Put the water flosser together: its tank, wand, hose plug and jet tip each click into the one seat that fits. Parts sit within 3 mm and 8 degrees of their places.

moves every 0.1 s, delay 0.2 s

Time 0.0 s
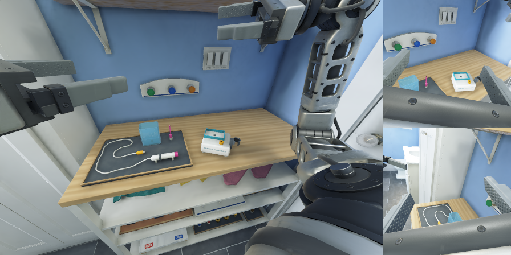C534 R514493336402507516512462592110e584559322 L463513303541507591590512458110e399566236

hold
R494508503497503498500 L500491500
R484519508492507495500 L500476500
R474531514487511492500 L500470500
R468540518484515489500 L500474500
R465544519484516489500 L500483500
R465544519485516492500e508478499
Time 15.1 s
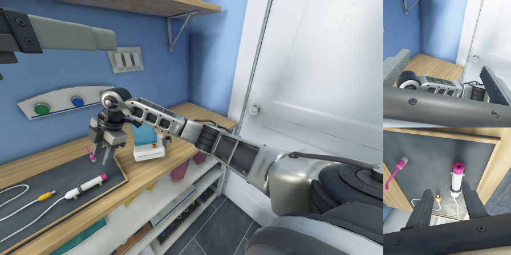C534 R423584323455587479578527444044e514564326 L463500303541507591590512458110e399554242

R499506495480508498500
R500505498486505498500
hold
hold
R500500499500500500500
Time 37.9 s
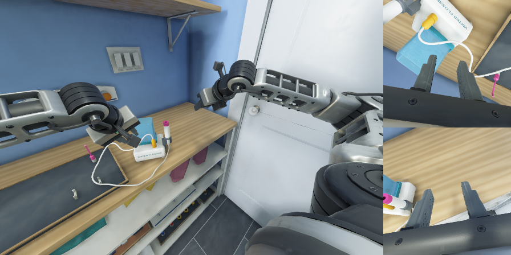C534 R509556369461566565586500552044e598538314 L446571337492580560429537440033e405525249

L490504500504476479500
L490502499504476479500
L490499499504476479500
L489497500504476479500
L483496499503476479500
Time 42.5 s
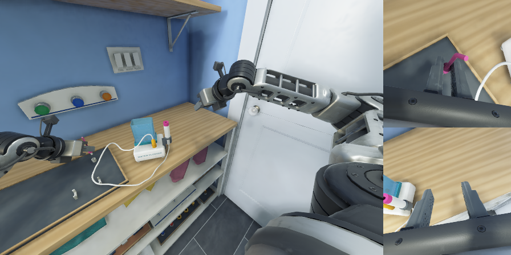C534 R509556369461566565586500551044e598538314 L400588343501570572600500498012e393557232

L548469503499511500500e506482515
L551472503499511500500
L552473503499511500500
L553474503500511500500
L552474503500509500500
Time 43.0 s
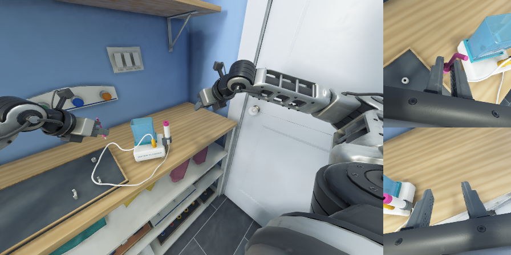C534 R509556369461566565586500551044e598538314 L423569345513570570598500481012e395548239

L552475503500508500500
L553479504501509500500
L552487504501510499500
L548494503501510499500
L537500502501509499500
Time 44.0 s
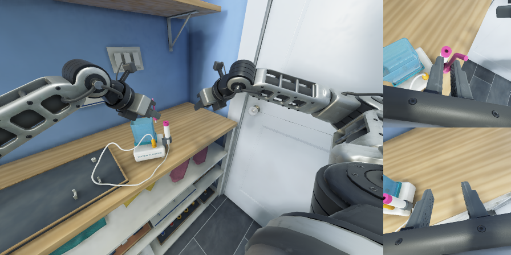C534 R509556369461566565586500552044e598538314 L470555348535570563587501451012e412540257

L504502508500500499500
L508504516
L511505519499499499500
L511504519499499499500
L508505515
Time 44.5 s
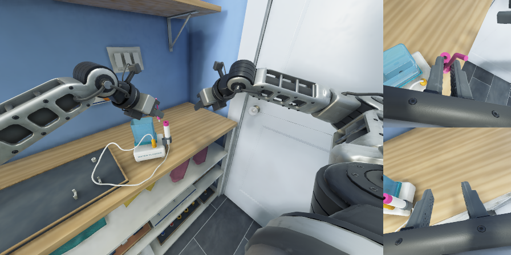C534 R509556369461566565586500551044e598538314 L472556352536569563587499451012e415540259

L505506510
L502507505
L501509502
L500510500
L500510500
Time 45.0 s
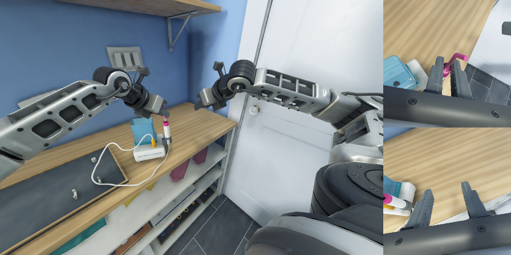C534 R509556369461566565586500551044e598538314 L475559358536570562588498452012e423540263

L500507500
hold
L500503500499500500500
hold
L500504500
L500508500
L500512500498500501500
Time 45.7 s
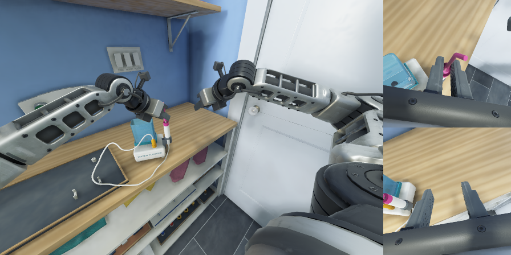C534 R509556369461566565586500552044e598538315 L475562359536569563588498452012e422542263

L500516499497500501500
L500519499496500502500
L500520499495500502500
L500524499494500502500
L499525499
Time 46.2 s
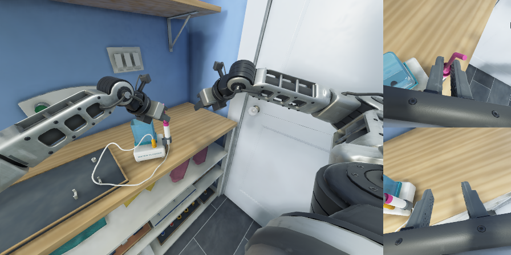C534 R509556369461565565586500552044e598538315 L475564359536569563588499452012e422543263

hold
hold
hold
L499518499495500501500
L500513499496500500500
L501507500497500500500
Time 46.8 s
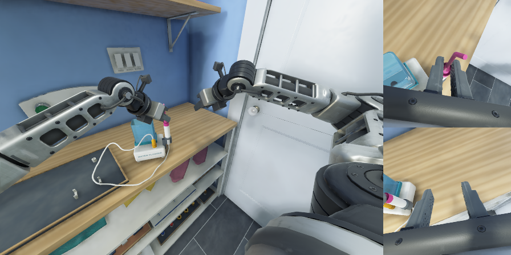C534 R509556369461565565586500552044e598538315 L475564359535569563588499452012e422543263

L501502500498500500500
L501500500499500499500
L501499500
hold
hold
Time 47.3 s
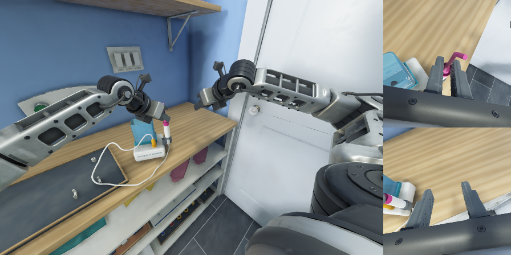C534 R509556369461566565586500551044e598538314 L475564359536569563588499452012e422543262

L501500500500500500522
hold
hold
hold
hold
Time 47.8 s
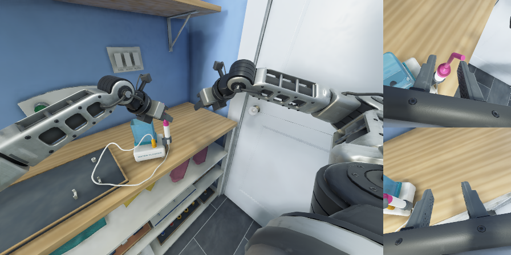C534 R509556369461566565586500552044e598538314 L476564359536569562588498452034e422543263

hold
hold
hold
L499501500
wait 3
L496490492
L491480483
L489477475
L492478470
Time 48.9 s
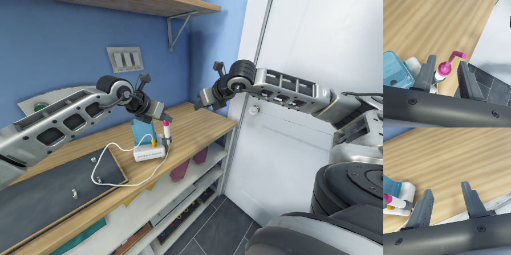C534 R509556369461566565586500552044e598538314 L475562357536569562588498452034e421542262

L497484463
L501490460
L503494467
L503497478
L501499490
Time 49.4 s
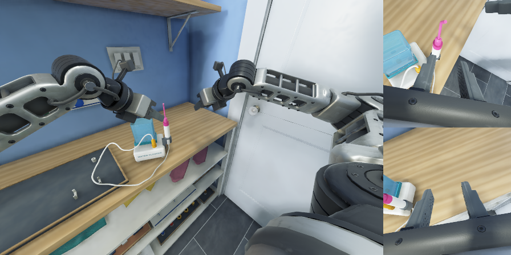C534 R509556369461566565586500552044e598538314 L472552339536569563588498452034e408539254

L500500497
hold
hold
hold
hold
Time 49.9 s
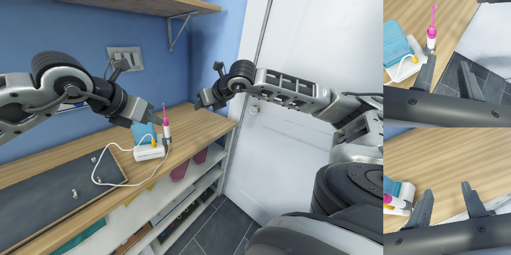C534 R509556369461566565586500551044e598538314 L473551333536569563588498452034e405539251

hold
hold
hold
hold
hold
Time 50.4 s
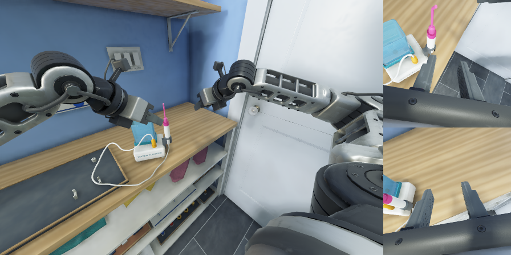C534 R509556369461566565586500552044e598538314 L473552334536569562588498452034e405539251

done
